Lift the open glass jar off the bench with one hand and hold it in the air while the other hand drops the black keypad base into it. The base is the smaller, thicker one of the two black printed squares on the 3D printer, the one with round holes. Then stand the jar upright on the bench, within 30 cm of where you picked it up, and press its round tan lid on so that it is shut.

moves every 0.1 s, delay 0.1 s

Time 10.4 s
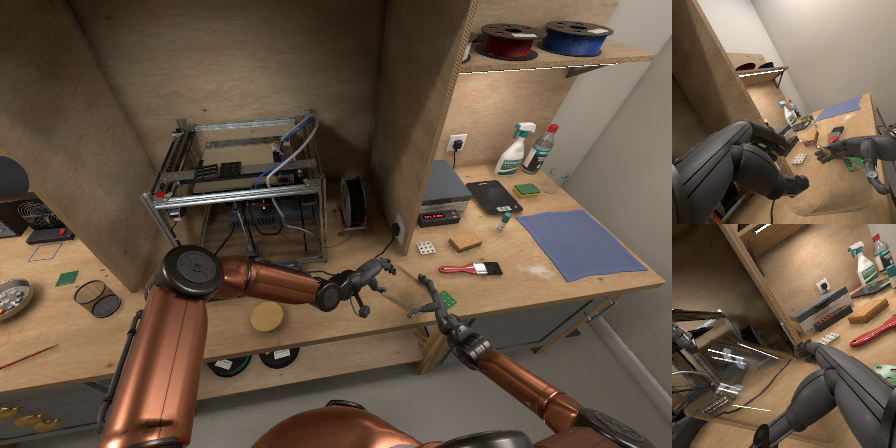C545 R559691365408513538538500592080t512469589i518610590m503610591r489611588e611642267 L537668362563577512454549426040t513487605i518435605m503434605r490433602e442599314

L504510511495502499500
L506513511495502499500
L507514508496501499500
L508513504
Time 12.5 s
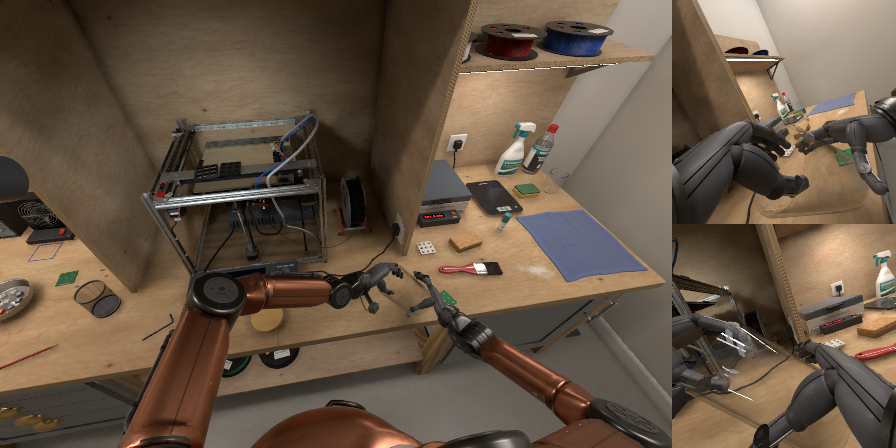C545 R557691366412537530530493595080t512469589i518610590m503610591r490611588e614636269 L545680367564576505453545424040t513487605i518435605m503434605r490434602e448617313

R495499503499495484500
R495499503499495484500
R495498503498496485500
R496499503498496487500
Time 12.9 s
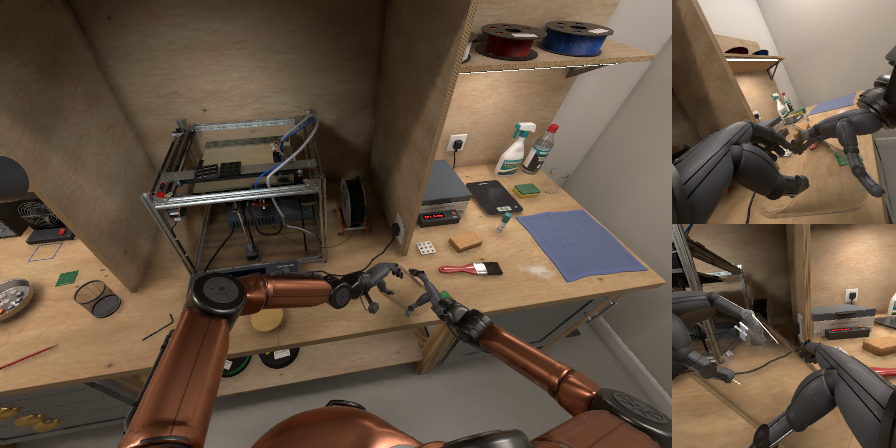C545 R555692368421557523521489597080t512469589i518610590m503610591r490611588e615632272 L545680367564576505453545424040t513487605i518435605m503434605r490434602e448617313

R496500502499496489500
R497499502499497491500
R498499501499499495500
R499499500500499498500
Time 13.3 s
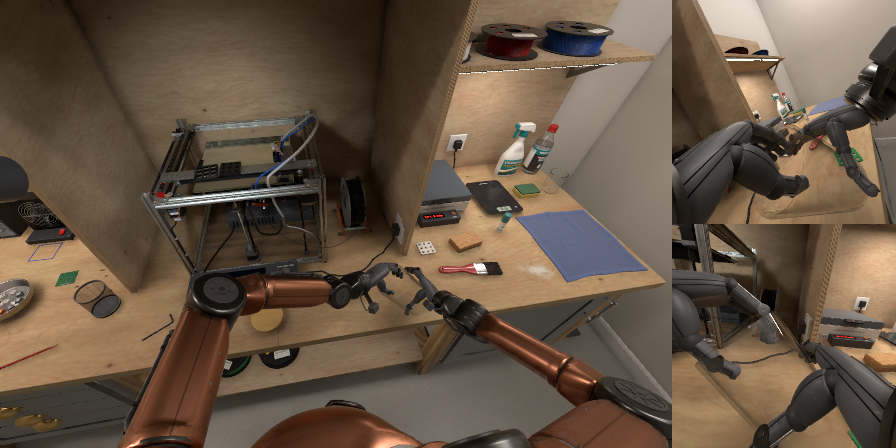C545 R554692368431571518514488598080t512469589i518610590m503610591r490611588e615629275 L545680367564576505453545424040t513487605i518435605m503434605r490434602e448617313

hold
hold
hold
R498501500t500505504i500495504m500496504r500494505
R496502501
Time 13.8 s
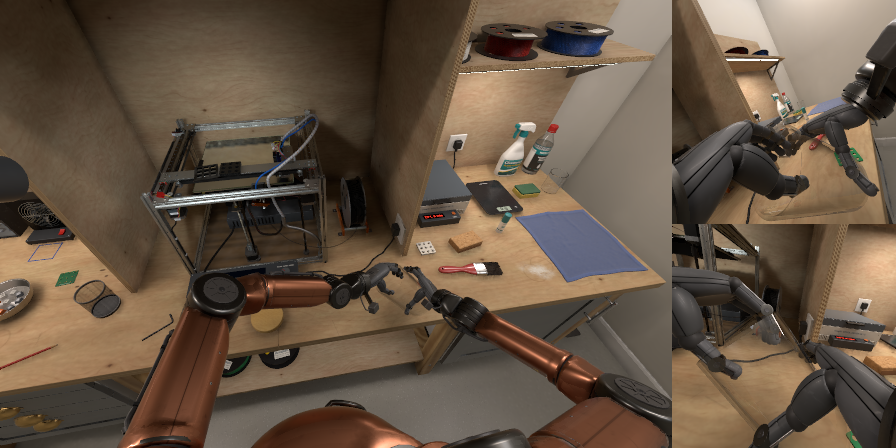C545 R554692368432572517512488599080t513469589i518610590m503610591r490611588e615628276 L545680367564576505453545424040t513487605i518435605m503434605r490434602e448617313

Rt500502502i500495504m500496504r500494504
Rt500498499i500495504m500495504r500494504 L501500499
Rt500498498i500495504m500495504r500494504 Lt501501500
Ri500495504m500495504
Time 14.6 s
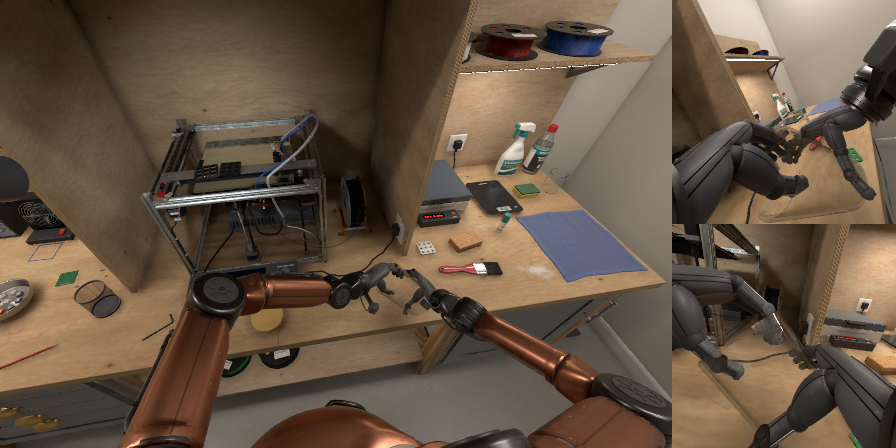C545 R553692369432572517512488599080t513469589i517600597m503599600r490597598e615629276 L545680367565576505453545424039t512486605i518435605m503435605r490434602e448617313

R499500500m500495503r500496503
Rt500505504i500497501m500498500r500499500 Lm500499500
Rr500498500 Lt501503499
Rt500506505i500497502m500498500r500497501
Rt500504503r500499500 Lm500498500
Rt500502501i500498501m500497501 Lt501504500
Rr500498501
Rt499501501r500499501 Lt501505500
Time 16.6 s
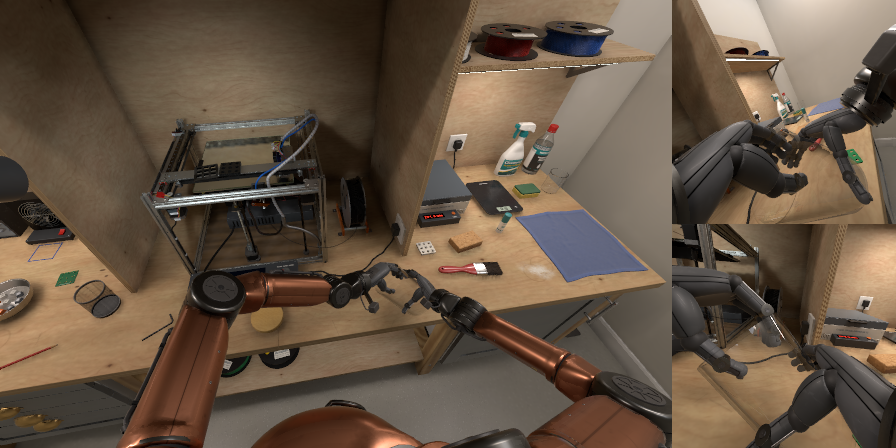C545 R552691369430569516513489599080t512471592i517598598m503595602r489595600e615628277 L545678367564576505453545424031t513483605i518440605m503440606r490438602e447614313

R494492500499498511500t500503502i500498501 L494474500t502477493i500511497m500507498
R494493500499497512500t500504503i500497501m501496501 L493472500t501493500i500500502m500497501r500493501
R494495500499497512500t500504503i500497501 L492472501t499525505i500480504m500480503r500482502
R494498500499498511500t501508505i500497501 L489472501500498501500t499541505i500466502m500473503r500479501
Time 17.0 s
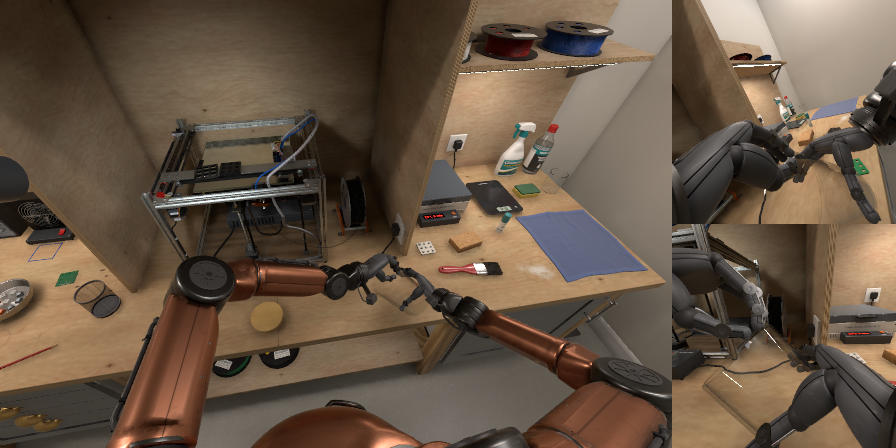C545 R549688369419557513511492599080t512473593i517596599m503593603r490593600e615623282 L543668367564576505453545424004t514464600i517449604m503445604r490439603e444604314

R493500500499498511500t501509505i500497502m500498501 L486470501499496502500t499539500i500468498m500473500r500480499
R494501500499498512500t501510505i500496503m500496502r500499500 L482467501499492505500t500524497m500483498r500486498
R494502500499498512500t500499500i501502500m500498501r500496502e492503513 L477465502499489507500
R495502500499498509500t500501501i501501501m500494501r500497502e493503511 L479470502499490507500r500496499
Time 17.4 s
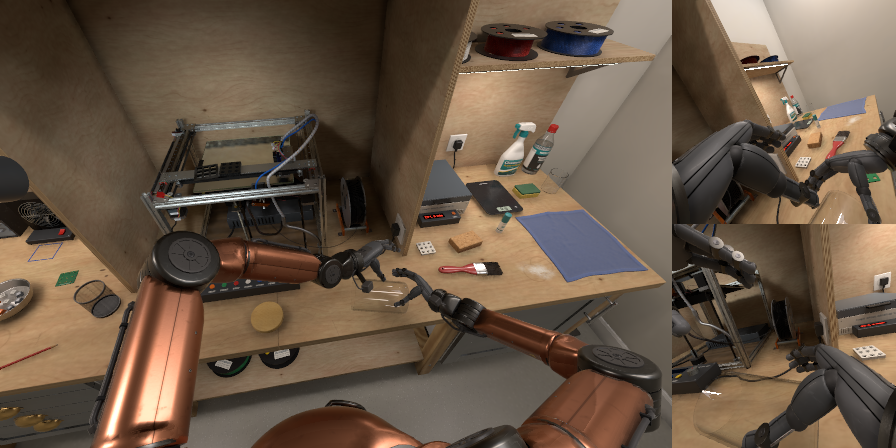C545 R546687369410542509508496600080t513484599i517592601m504589604r490592600e613623287 L536655367561579508457542420081t513506605i518413605m503414606r489414603e444585313

R497501500500499505500t500501501i500500501m500494500r500497501 L488484501499494504500
Rt500502501i500497502r500494500
Ri500495503m500495500r500495500
Ri500495502m500495500r500495500 L500500500
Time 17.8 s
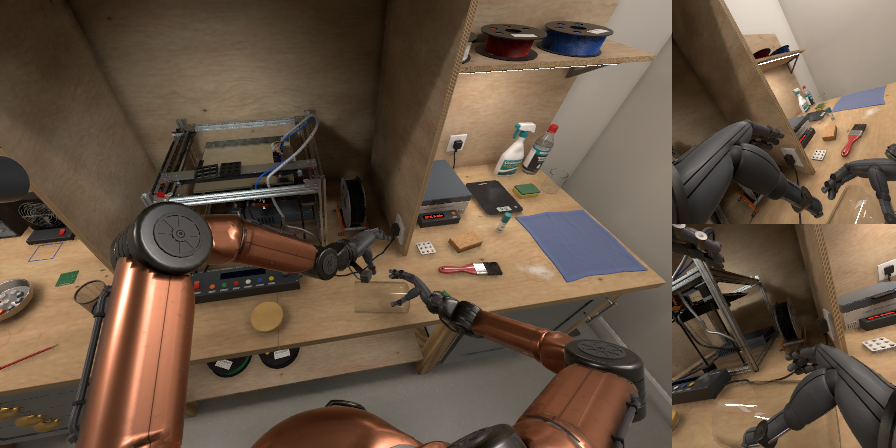C545 R545688369406534508507497600080t513485601i518592603m504582605r490587602e611624289 L530648368555583513462538416081t513510603i518411604m503411605r489410602e446570310

Rt500502501i500496502m500495500r500495500
Rt500503502i500497501m500495500r500495500
Ri500497501m500495500r500495500
Rt500504502i500494500m500495500r500495500
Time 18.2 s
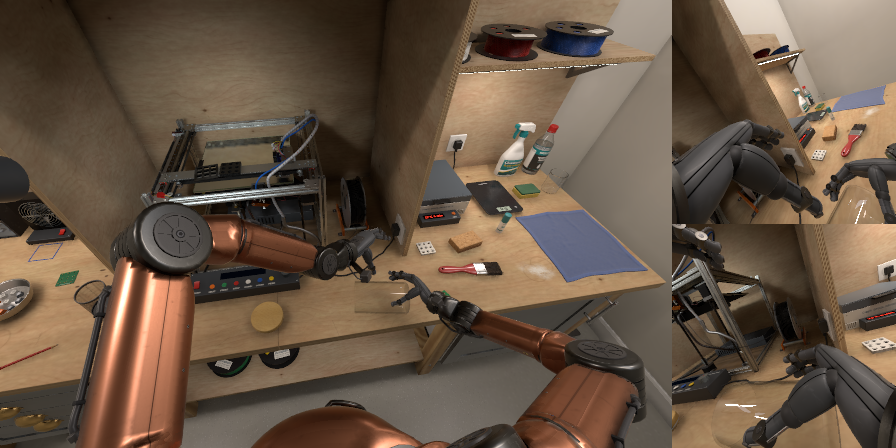C545 R545688369406534508507497600080t513486601i518587605m504577605r490580602e611624289 L530648368555583513462538416081t513510603i518411604m503411605r489410602e446571310

Rt500505502i500494500m500495500r500495500
Rt500505502m500495500r500495500
Rt500505502i500495500m500495500r500495500
Rt500508501i500495500m500495500r500495500
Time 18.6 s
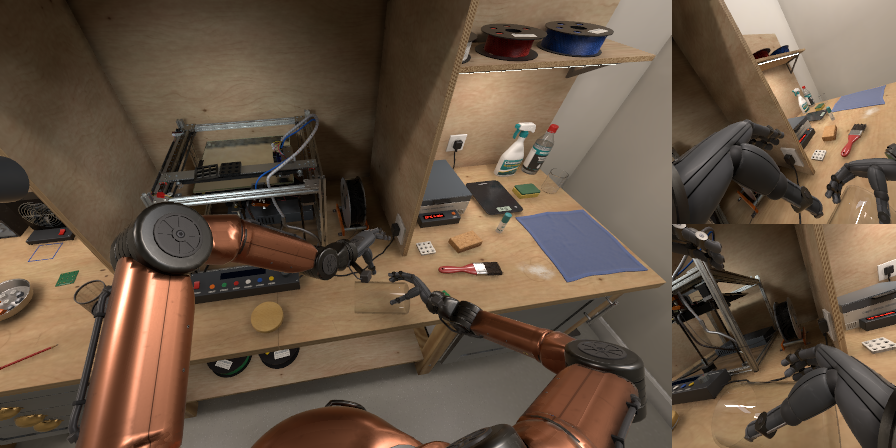C545 R545688369406534508507497600071t513491604i518580605m504570605r490574602e611624289 L530648368555583513462538416081t513510603i518411604m503411605r489410602e446571310

Ri500495500m500495500r499500500
Ri500495500m499495500
Rt499503499i500495500m499495500
Rt499504500i500495500m500495500
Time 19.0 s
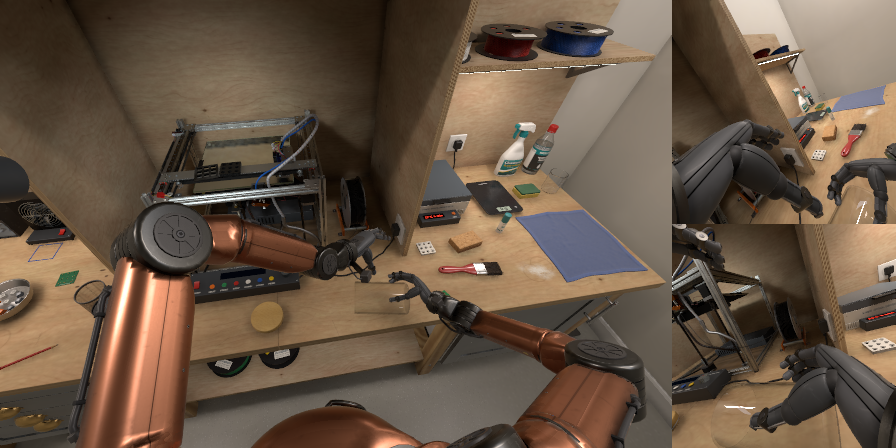C545 R545688369406534508507497600058t513498605i518574605m504564605r490573602e611624289 L530648368555583513462538416081t513510603i518411604m503411605r489410602e446571310

Rt500505500i500495500m500495500
Rt500505500i500495500m500495500
Rt500505500i500495500m500495500
Rt500505500i500495500m500495500
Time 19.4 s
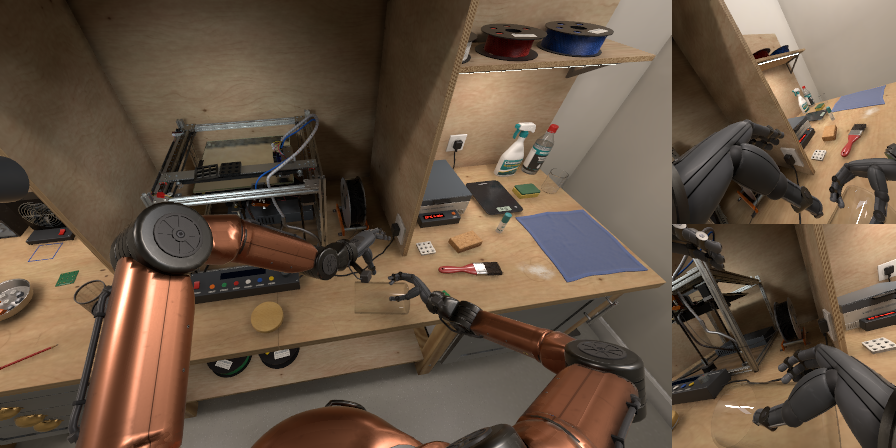C545 R545688369406534508507497600045t513504604i517567605m503557605r489574602e611624289 L530648368555583513462538416081t513510603i518411604m503411605r489410602e446571310

Rt500505500i500495500m500495500
Rt500505500i500495500m500495500
Rt500505500i500495500m500495500
Rt500505500i500495500m500495500
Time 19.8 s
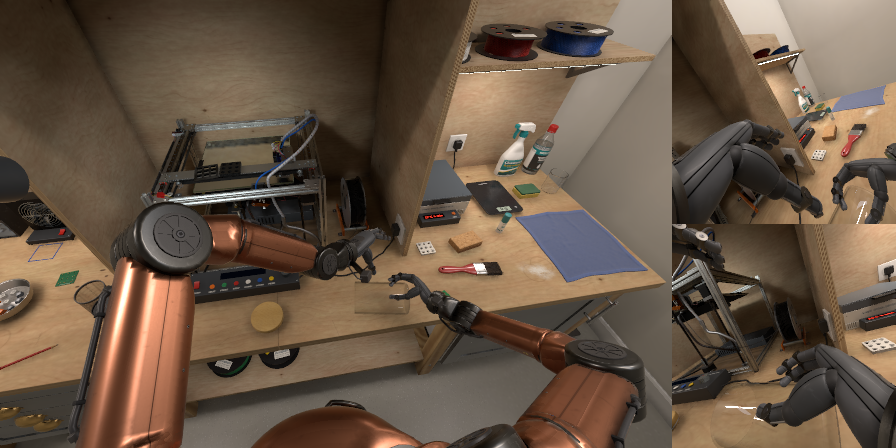C545 R545688369406534508507497600034t513510605i517561605m503552605r489574602e611624289 L530648368555583513462538416081t513510603i518411604m503411605r489410602e446571310

Rt500505500i500495500m500494500
Rt500505500i500495500m500494500
Rt500505500i500495500m500494500
Rt500505500i500495500m500495500
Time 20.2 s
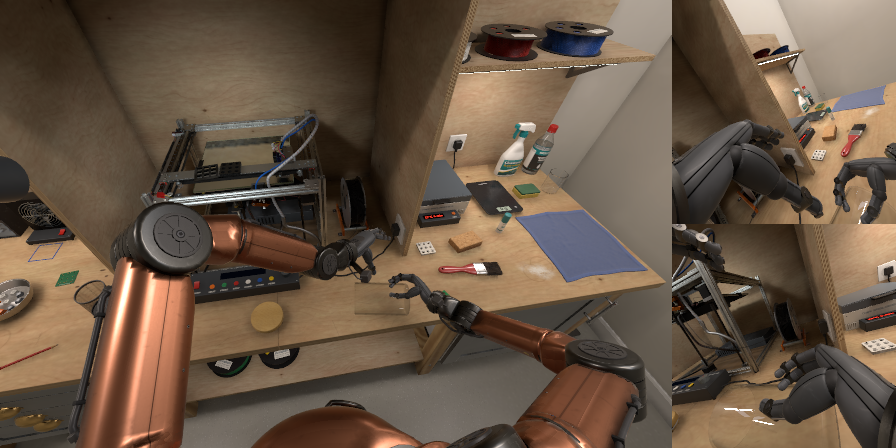C545 R545687369406534508507497600024t513515605i517556605m504547606r489574602e611624289 L530648368555583513462538416081t513510603i518411604m503411605r489410602e446571310

Rt500505500i500495500
Rt500505500i500495500
Rt500505500i500495500
Rt500505500i500495500
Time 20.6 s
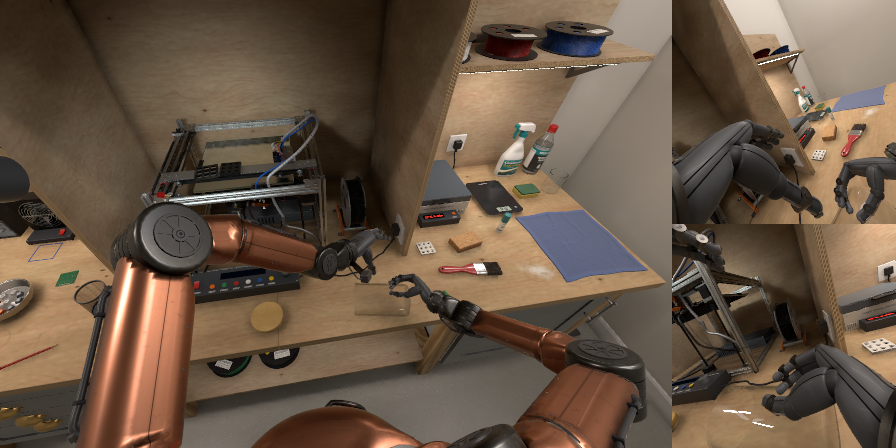C545 R545687369406534508507497600011t513521605i517549605m504541605r489574602e611624289 L530648368555583513462538416081t513510603i518411604m503411605r489410602e446571310

Rt500505500i500494500
Rt500505500i500495500
Rt500505500
Rt500505500 L498501500499499499500t500489501i500512501m500512500r500512500
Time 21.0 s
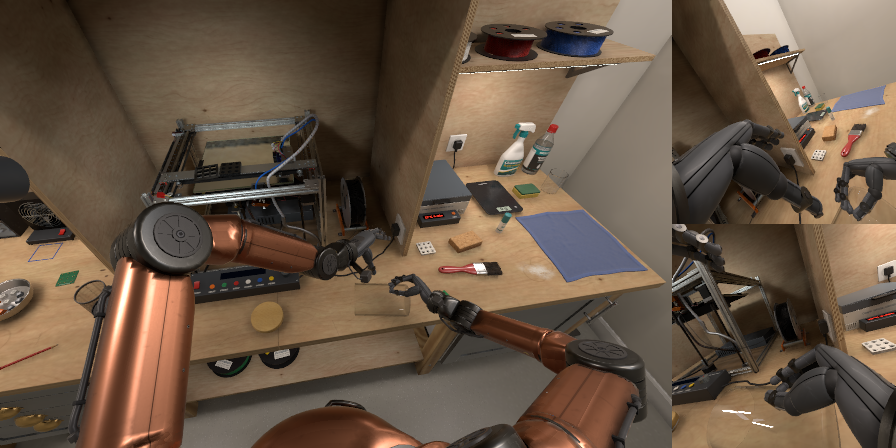C545 R545687369406534508507497600003t513526605i517544606m504541605r489574602e611624289 L530648368555583513462538416081t513510603i518411604m503411605r489410602e446571310

Rt500505500 L495505499498499499500
Rt500505500 L489511499497498497500t500486500i500513500m500512500r500511500
Rt500505500 L483517499495497496500t500488500i500511500m500512500r500511500
Rt500505500 L476523499492495494500t500488500i500512500m500512500r500512500
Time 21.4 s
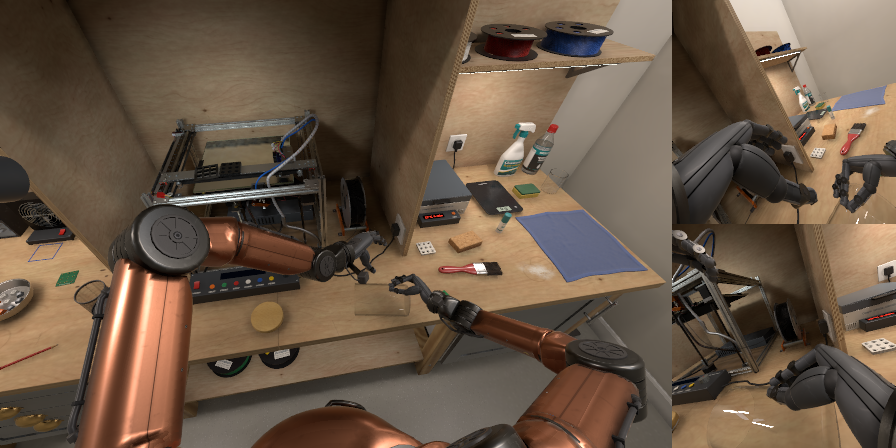C545 R545687369406533508507497600000t513532605i517542606m504541605r489574602e611624289 L527651368557581512465537414060t513497604i517425605m503424605r489423602e441575311

Rt501514494i499491496m500497498r501498500 L472528499491494493500t500486500i500512500m500512500r500511500
Rt502521490i499487494m500495497r501497500 L469532498490494492500t500488500i500512500m500512500r500512500
Rt502516493i499490496m500496498 L469532498490494492500t500497500i500502500m500501500r500507500
Rt502510496i500493497m500498499r500498500 L469533498490494492500t501486497i500508498m500504499r500506500
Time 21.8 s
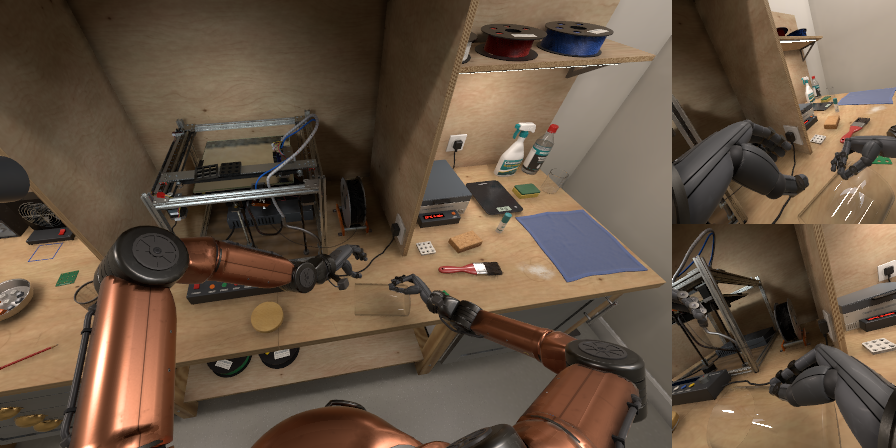C545 R545687369406533508507497600000t512537604i516542605m504540604r490572602e611624289 L515663366565576506477527407031t513482605i517440605m503439605r489438603e428589309

Rt501501499i502497499m500501501 L471532498490494492500t500497500i500502500m500504500
Rt501501499 L476534498489493491500t500490498i500508499m500506499
Rt500501499 L484536498489493491500t499503501i500499501m500502500
Rt500502499i500498499 L493538498490494492500
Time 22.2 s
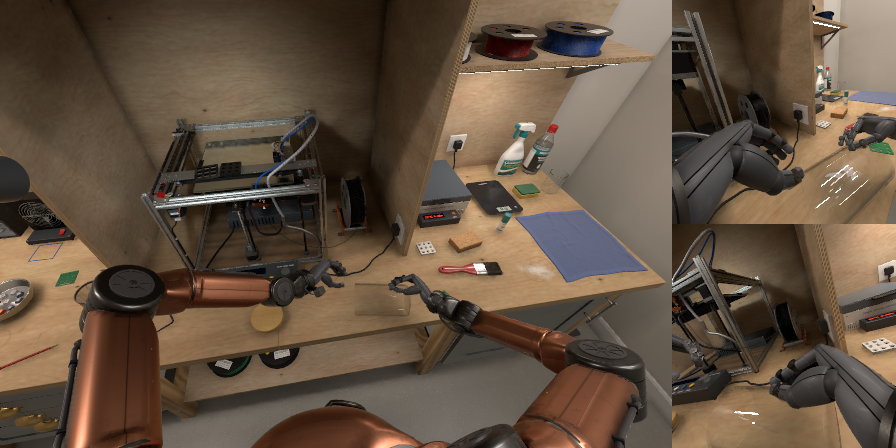C545 R545687369406534508507497600000t512535604i518543605m504541604r490570602e611624289 L505676365573569502487516402021t513476604i517444605m503442605r490441602e419604305

L501540499490494492500
Rm500499500 L506539499491494493500i500499500
L507534499492495494500
Rt500503499 L507527499494496495500
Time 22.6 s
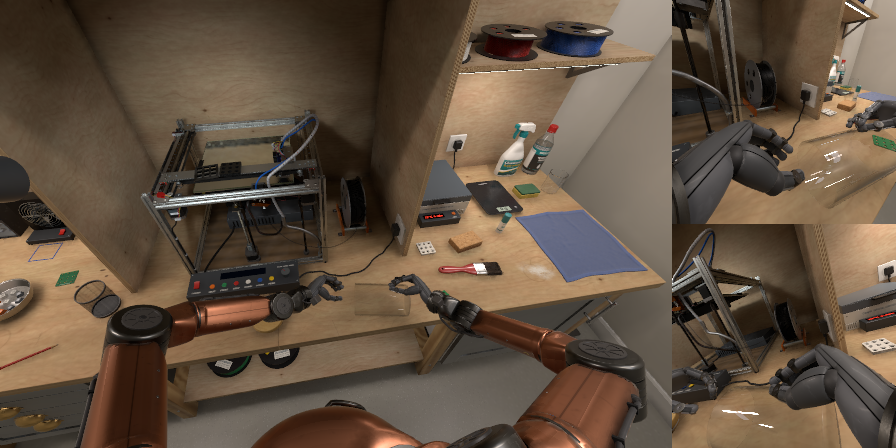C545 R545687369406534508507497600000t512535604i518543605m504540604r490570602e611624289 L505694365581558499498501400024t512479604i517442605m503442605r490441602e419629298

L504518500496497497500
L502510500497498498500
Ri499497499
L501501500500500500500
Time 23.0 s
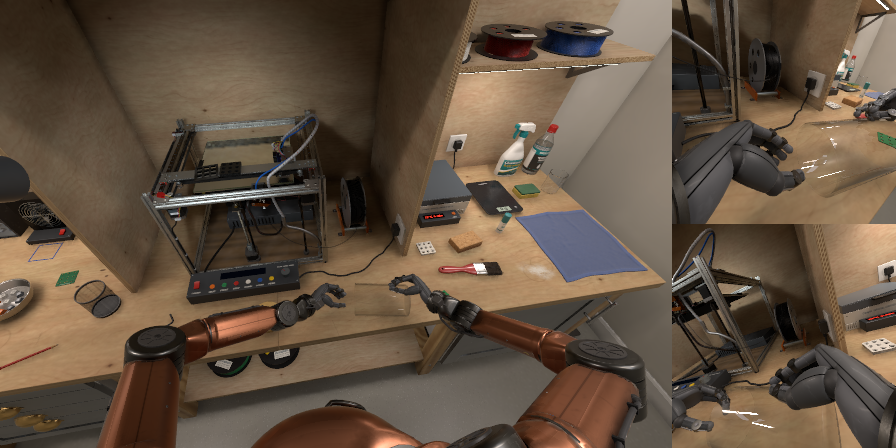C545 R545687369406534508507497600000t512535604i518543605m504540604r490570602e611624289 L507701365584554499502495400024t512479604i517442605m503442605r490441602e421636296

hold
L500499500
L501499500
L504500500
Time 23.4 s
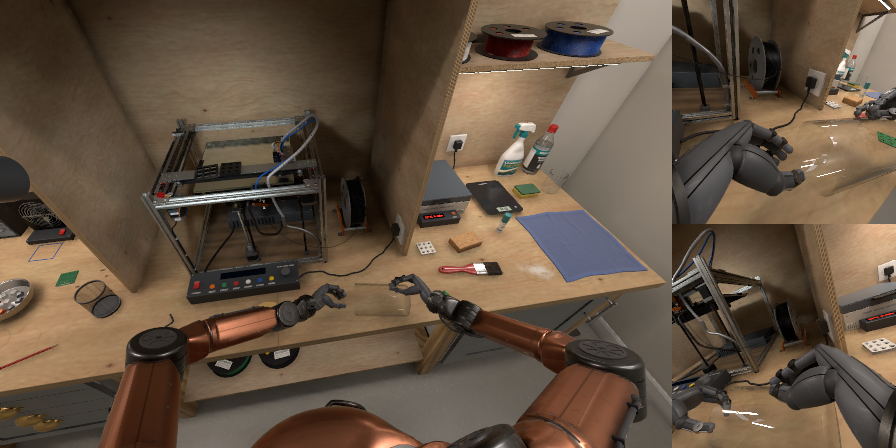C545 R545687369406533508507497600000t512534604i518542605m504540604r490570602e611624289 L507701365584554499502495400024t512479604i517442605m503442605r490441602e421636296

L509502500
L514503500
Rt500497501i501504501m499507502r500503500 L517503500
Rt498472503i502529503m499533504r500515499 L518504501
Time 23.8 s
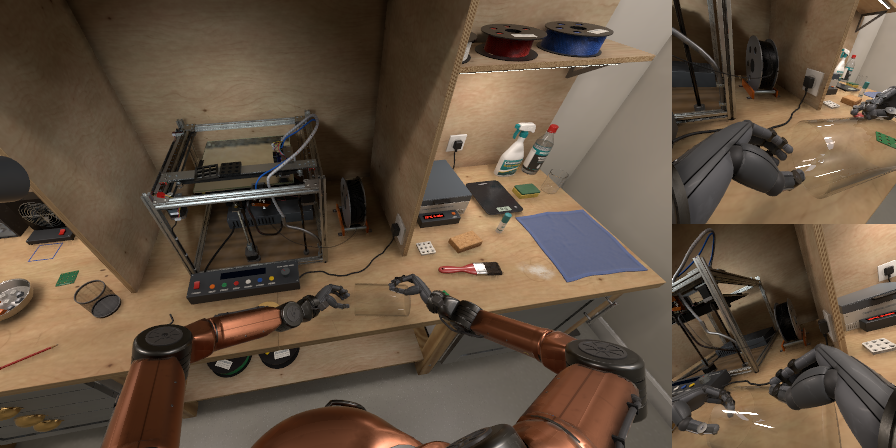C545 R545687369406534508507497600000t512534604i518542605m504540604r490570602e611624289 L511701365584554499502495400024t512479604i517442605m503442605r490441602e424636298

Rt500443492i502552495m499559495r500531491 L519504500
Rt499443487i500558485m499559487r500533487 L518504500
R500498500t500461484i498539484m501537485r500524488 L515502500501500501500
R500495500t501482487r500513492 L511502499
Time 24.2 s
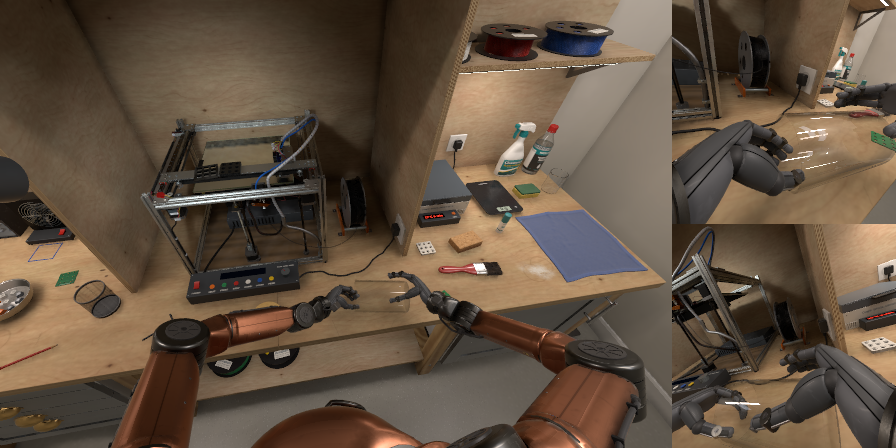C545 R545688369406534508507497600080t512487602i520589603m502592603r490598595e611624289 L519703365584554499502495400024t512478604i517442605m503442605r490441602e431636301

R502490499i499508493m501508494 L506501500
R505485498500501501500
R515484497500503502500t500499499
R527487494501505503500m500501499
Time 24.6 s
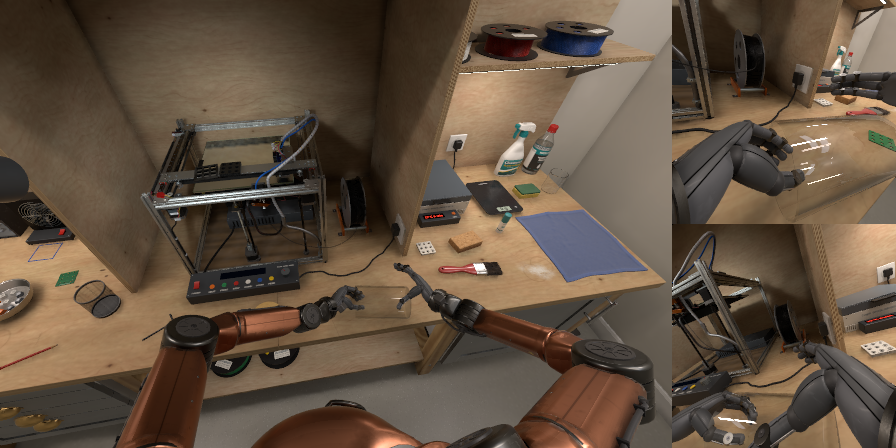C545 R546684368406533508508497600080t513469589i518609590m503610592r490611588e613622288 L522704365584555499502496400024t512479604i517442605m503442605r490441602e434636302

R536492491501507504500
R543496490501508505500 L501500500
R547499489501508506500
R547502489501509506500
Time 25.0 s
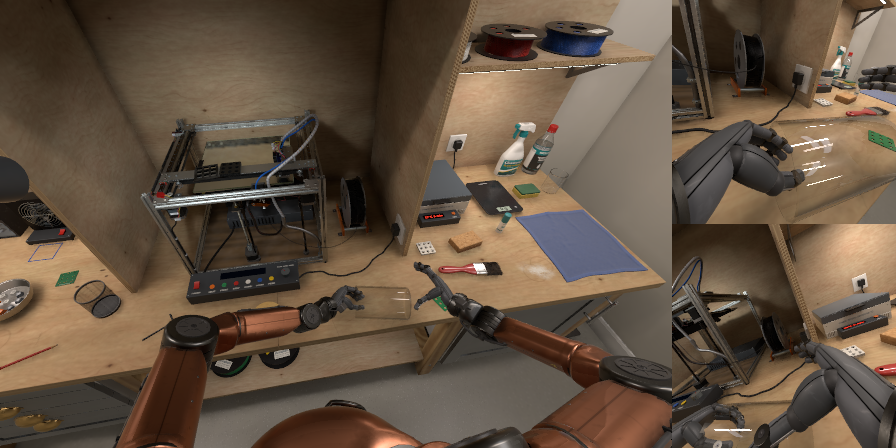C545 R561680366406528518518497598080t512469589i518610589m503611591r490611588e617619280 L522704365583555499502496400024t512479604i517442605m503442605r490442602e434636302

R545506489500509506500 Lm500500501
R545511489500509506500
R543515490501509506500
R540516491501508505500
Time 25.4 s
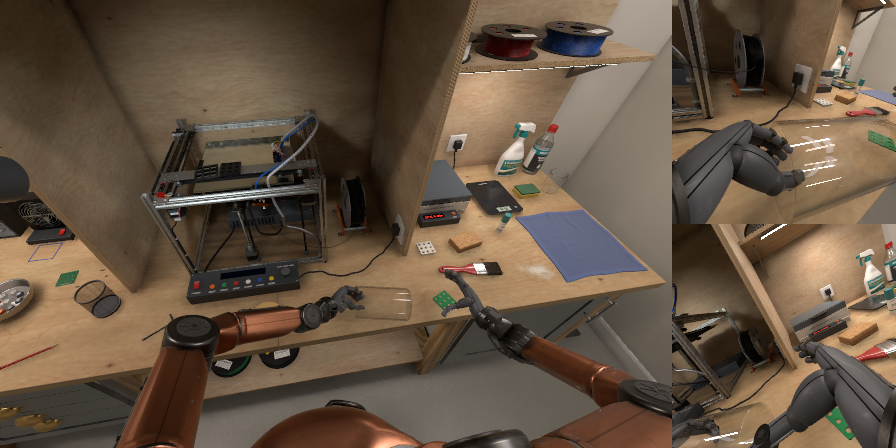C545 R583683361407518532532499595080t512469589i518610589m503611591r490611588e619623271 L522704365583555499502496400024t512479604i517442605m503442606r490442602e434636302

R534514492501507504500 Lm500500499
R524510494500505503500
R513505497500503502500
R505502499
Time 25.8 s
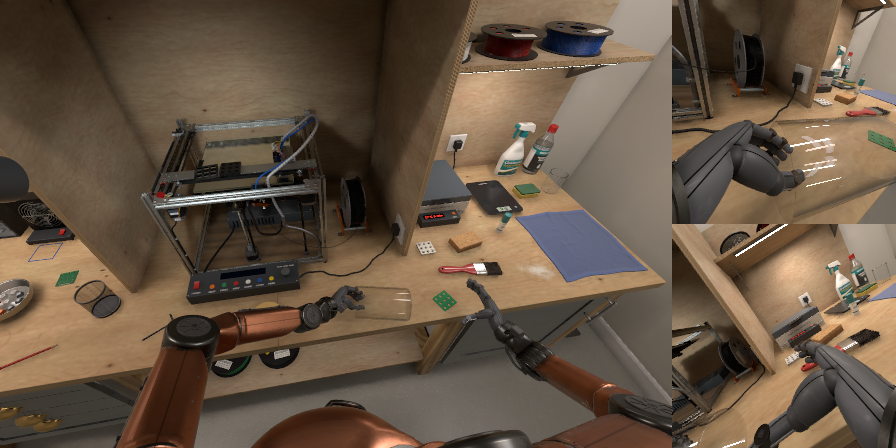C545 R596688359409513540540500591080t512469589i518610589m503611591r490611588e618627269 L522704365583555499502496400024t512479604i517442605m503442605r490442602e434636302

hold
hold
hold
L500497497499501500500t500503500i500497500m500497500r500498500
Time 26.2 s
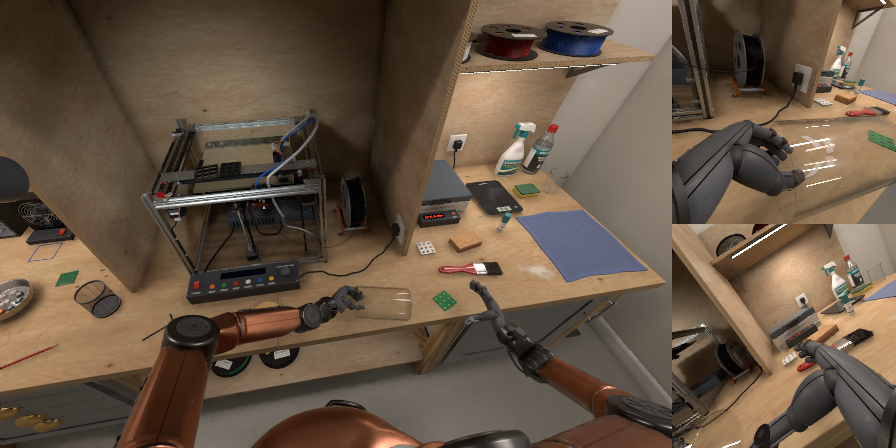C545 R597688359410512541541500591080t512469589i518610589m503611591r490611588e618628269 L522704365583555499502496400024t512479604i517442605m503442605r490441602e434636302

L500495495498501500500
L502491494i500498500
L504486495498500500500t500503500i500497500m500497500r500497500
L506482497
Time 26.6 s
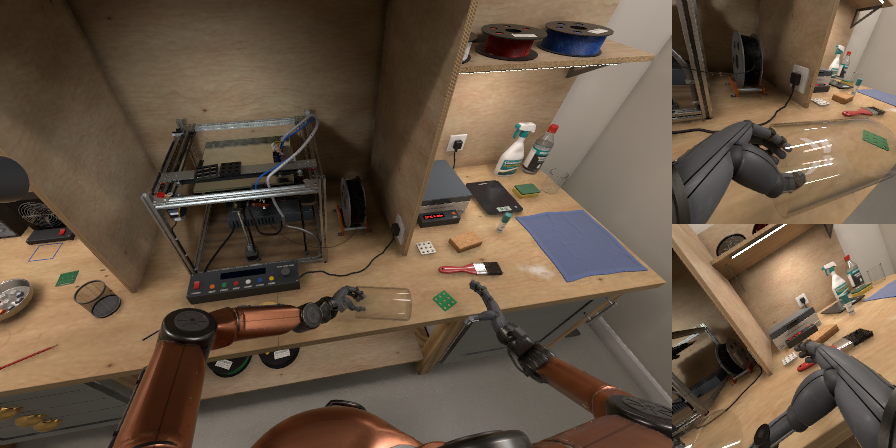C545 R597688359410512541541500591080t512469589i518610589m503611591r490611588e618628269 L523700363583555497501493400030t512481604i517440605m503439605r489439603e433630305

L508479500498498501500t501507500i500494500m500495500r500494500
L510480501497495501500t501507500i500494500
L512481500496493501500t501508500i500493500m500495500r500495500
L513482497496491501500t501509500i501492500m500495501r500495500
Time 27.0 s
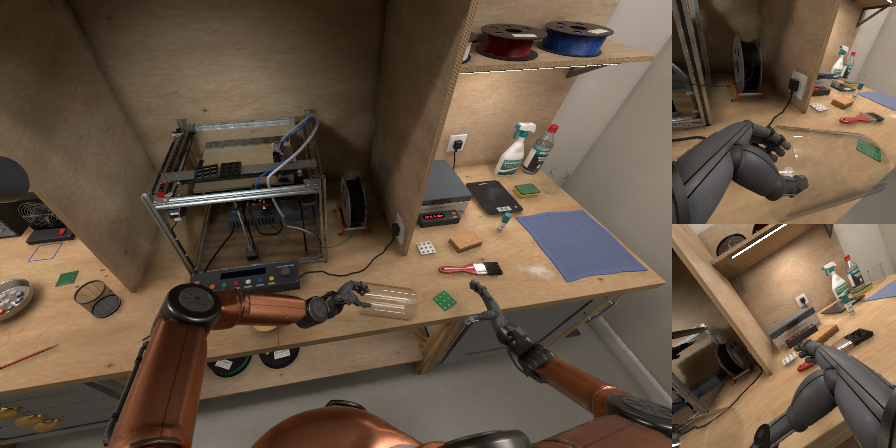C545 R597688359410512541541500591080t512469589i518610589m503611591r490611588e618628269 L527692363583556500507489401041t512487604i517433605m503434605r489433603e438617311

L513483496496489502500t501508500
L514485494496488502500t501507500i500498500m500496500
L515486494496487501500m500496500
L515488494496487502500
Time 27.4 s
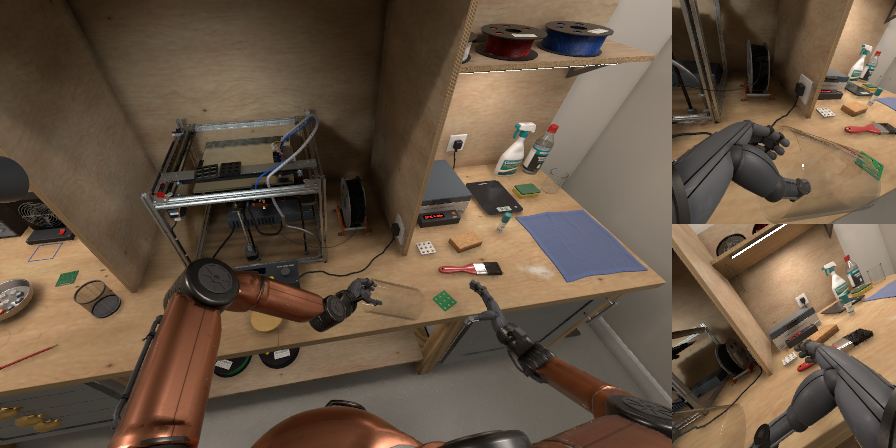C545 R597689359410512541541500591080t512469589i518610589m503611591r490611588e618628269 L532686362581558510523484404047t512491605i518430605m503433605r489430603e445607314

L516488495497488503500m500495500
L518488495497488505500
L519488495497488506500t502505500m500494500
L519489496497489507500t502506499
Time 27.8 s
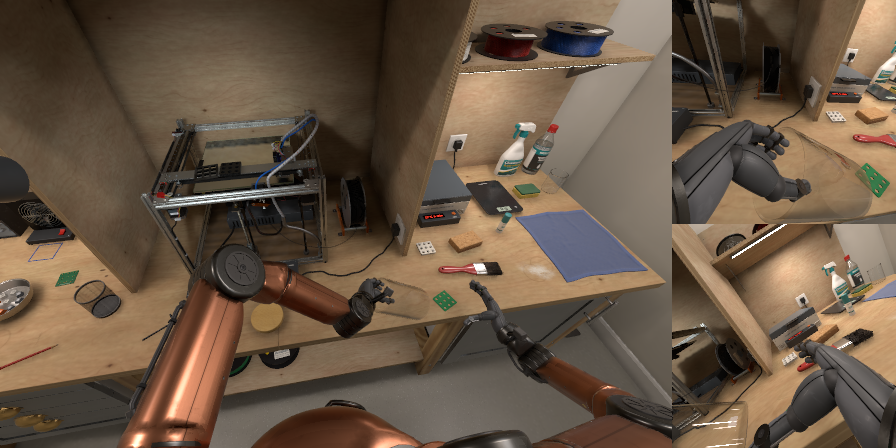C545 R597688359410512541541500591080t512469589i518610589m503611591r490611588e618628269 L539682360575563521541481411048t512491605i517430605m504433605r489430603e458599316

L516491498498491507500t502506499i500501500
L512494499498493505500m499494500
L508496499498495503500m499493500
L504498499
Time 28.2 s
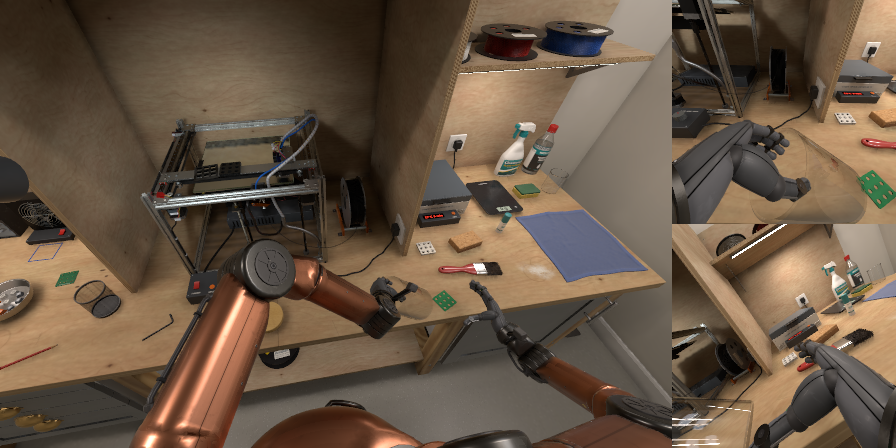C545 R597689359410512541541500591080t512469589i518610589m503611591r490611588e618628269 L545679360565570529554483418046t513489604i517430605m504432605r489430603e473593315

hold
Lt501508500m499492500
L500500499500500500500
Lt501509500m500491500
Lt501508499
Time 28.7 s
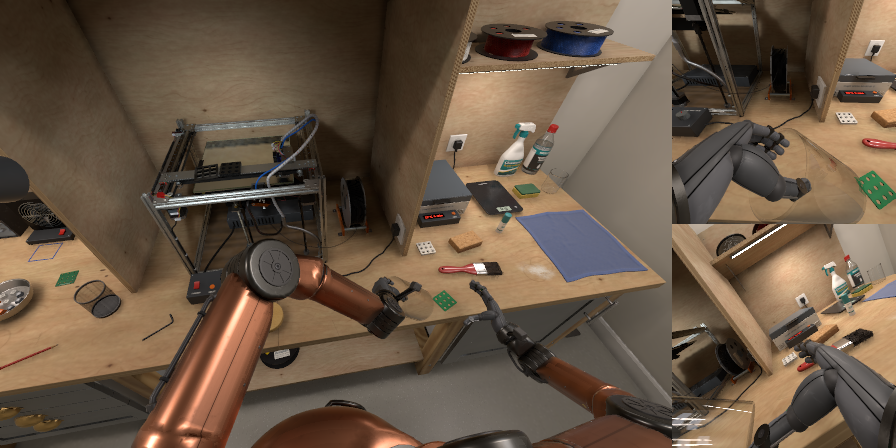C545 R597688359410512541541500591080t512469589i518610589m503611591r490611588e618628269 L545678359565571529555483418047t513491605i517430605m503432605r489430603e473593315

L500500500
L502499500499500501500
L505499499497499502500m499490500
L510499499496498503500t501510499
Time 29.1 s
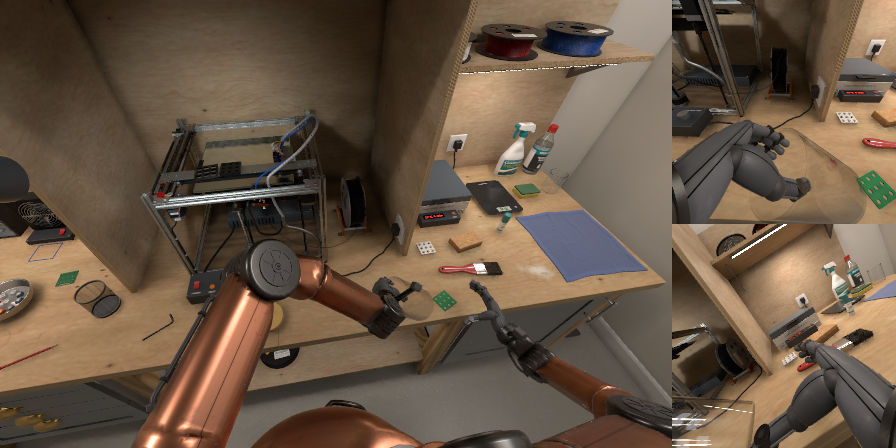C545 R597688359410512541541500591080t512469589i518610589m503611591r490611588e618628269 L546678359564572528555483419046t513489604i517430605m504432605r489430603e475592314

L514498499495497504500t500506500m499495500r500502500
L518498499496496506500t500498500i500503500m499501500
L519499499498495506500t501490499i500507499m500504499r500503500
L518499501499495506500t502480496i500513498m500507499
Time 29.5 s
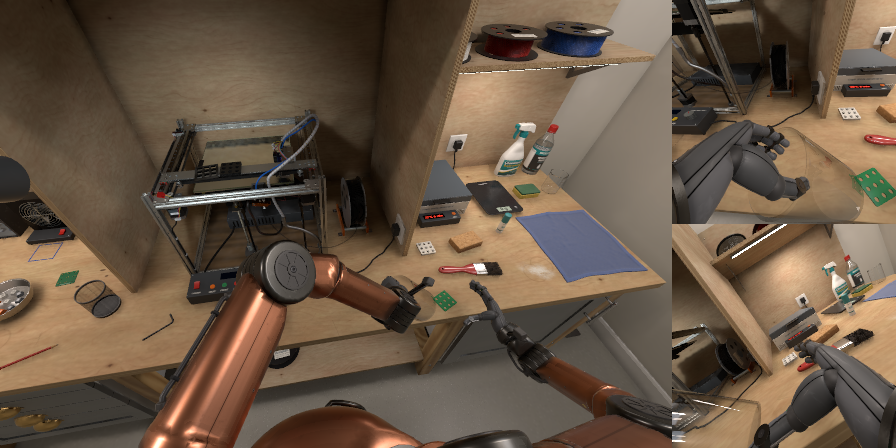C545 R597688359410512541541500591080t512469589i518610589m503611591r490611588e618628269 L551678360558577527560482422044t513488604i517431605m504432605r489431603e481591313

L516498504500496506500t502479495i500513498m500508499
L515498506500498505500t499509501i500496501m500498501
L514499507500500504500t498514503i500494502m500498501r500503500
L514499508500501504500
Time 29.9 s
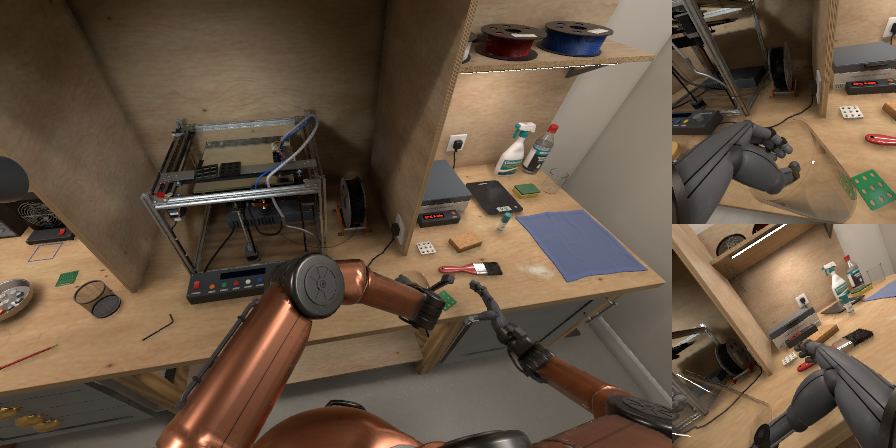C545 R597688359410512541541500591080t512469589i518610589m503611591r490611588e618628269 L558677362549582529566487426026t513476603i517439605m504437605r490433603e493595308

L515500507499501504500t500505501i500501500m500502500r500504499
L515502507499502503500t500503500
L515503507500503504500t500501500m499500500
L514505507501505505500m500501500
